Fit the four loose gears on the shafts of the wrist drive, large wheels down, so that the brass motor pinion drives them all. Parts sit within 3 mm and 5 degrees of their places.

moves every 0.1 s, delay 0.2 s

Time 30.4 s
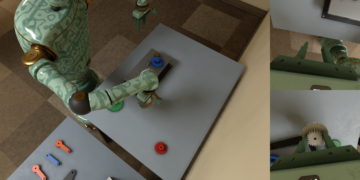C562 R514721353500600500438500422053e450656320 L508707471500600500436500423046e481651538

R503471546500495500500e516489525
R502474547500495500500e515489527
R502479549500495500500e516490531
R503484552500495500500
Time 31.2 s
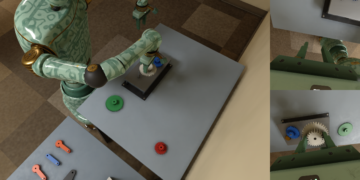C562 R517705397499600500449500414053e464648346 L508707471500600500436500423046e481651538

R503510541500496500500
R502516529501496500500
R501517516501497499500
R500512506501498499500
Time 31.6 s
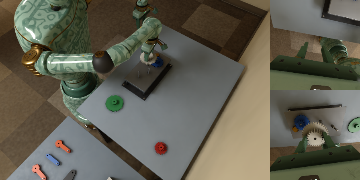C562 R519709412499600500454499411053e468651361 L508707471500600500436500423046e481651538

R499506501
hold
hold
hold
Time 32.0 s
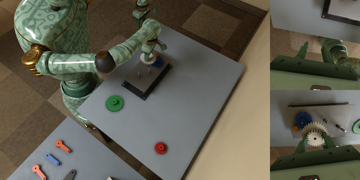C562 R519712413500600500456500410053e468653362 L508707471500600500436500423046e481651538

R500505499
R501510498
R501512498
R500511499
R500512499
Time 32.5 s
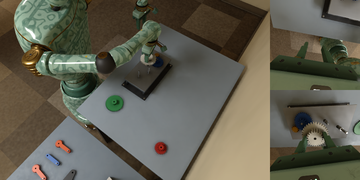C562 R519716413500600500456500410053e468655361 L508707471500600500436500423046e481651538

R499513500
R500515500
R500515500
R500513500
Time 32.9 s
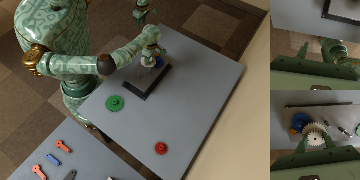C562 R519722413500600500456500410053e469659361 L508707471500600500436500423046e481651538

R500510499
hold
R500501500
hold
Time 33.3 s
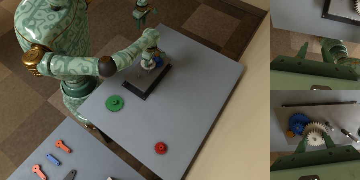C562 R519726413500600500456500410053e469661361 L508707471500600500436500423046e481651538

hold
R500501500500500500513
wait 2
R499499500
hold
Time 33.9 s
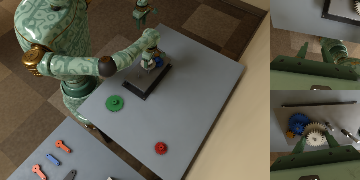C562 R519726413500600500456500410066e469661362 L508707471500600500436500423046e481651538

hold
hold
R500493500
R500485498
R500475490499500499500
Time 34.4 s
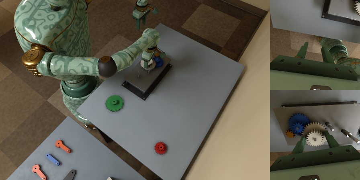C562 R519726413500600500456500410066e469661362 L508707471500600500436500423046e481651538

R501471479498500497497
R504477463498500496500
R506488450497501495500e490492462
R506497443497501494500e488498458
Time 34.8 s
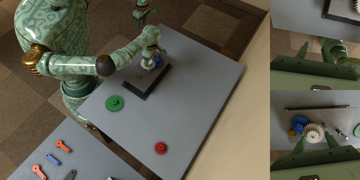C562 R520716407503600499456500410063e467654355 L508707471500600500436500423046e481651538

R506501443496501493500e486499460
R506504443496501493500 L499499500
R506508444496501494500
R507511444496501494500
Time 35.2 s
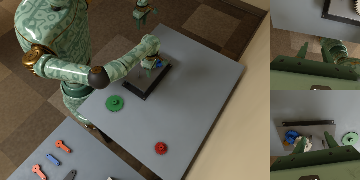C562 R523715384512599494455500411063e461653337 L508707471500600500436500423046e481651538

R507512445496501494497
R506512445497501493500
R506512445497501493500
R506512445496500493500
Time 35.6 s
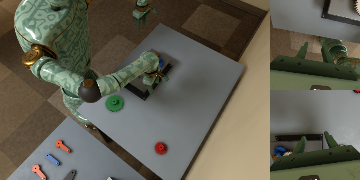C562 R525720360521597489454500411060e454656325 L508707471500600500436500423046e481651538

R506512444496501493500
R506512444496501493500
R506512444496501494500
R506512444496501493500
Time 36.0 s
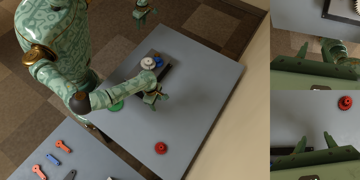C562 R528725337530594484453500412060e446660315 L508707471500600500436500423046e481651538

R506511445497501493500
R506511445497501493500
R506511447496501493500
R505510452496501494500
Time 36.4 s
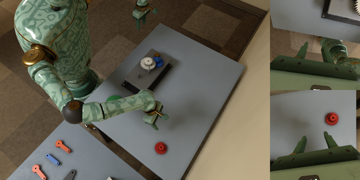C562 R530730314538590480452500412060e440665310 L508707471500600500436500423046e481651538

R504508460497501495500
R503505472498500496500
R502502483499500497500
R501501493
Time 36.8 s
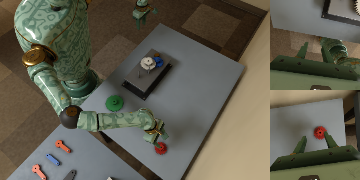C562 R532735295544586475451500413060e438669308 L508707471500600500436500423046e481651538

hold
hold
hold
hold
